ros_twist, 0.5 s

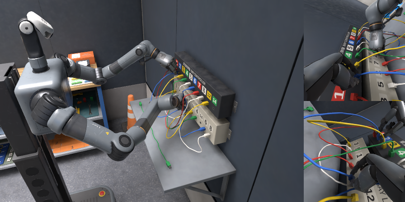R 721 12 124, 59 5 -81, 35 88 31, 2, tips 14 33 123, 25 58 125, 6 45 64, -14 43 56. L 716 167 284, 60 0 -80, -38 88 -28, 1, tips 14 -35 123, 25 -59 125, 6 -45 63, -14 -43 56. Base. Camera 276 -961 870, 21 81 -55, 96 -28 -4

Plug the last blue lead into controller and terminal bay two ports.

right_twist: {linear: {x: 0.006, y: 0.006, z: 0.000}, angular: {x: 0.00, y: 0.00, z: 0.00}}
right_gripper: {position: 0.000}
right_thumb: {thumb_x: 0.000, thumb_y: 0.000, thumb_z: 0.000}
right_index: {index_x: 0.000, index_y: 0.000, index_z: 0.000}
right_middle: {middle_x: 0.000, middle_y: 0.000, middle_z: 0.000}
right_ring: {ring_x: 0.000, ring_y: 0.000, ring_z: 0.000}
left_twist: {linear: {x: 0.006, y: -0.005, z: -0.001}, angular: {x: 0.00, y: 0.00, z: 0.00}}
left_gripper: {position: 0.000}
left_thumb: {thumb_x: 0.000, thumb_y: 0.000, thumb_z: 0.000}
left_index: {index_x: 0.000, index_y: 0.000, index_z: 0.000}
left_middle: {middle_x: 0.000, middle_y: 0.000, middle_z: 0.000}
left_ring: {ring_x: 0.000, ring_y: 0.000, ring_z: 0.000}
cmd_vel: {linear: {x: 0.000, y: 0.000}, angular: {z: 0.000}}
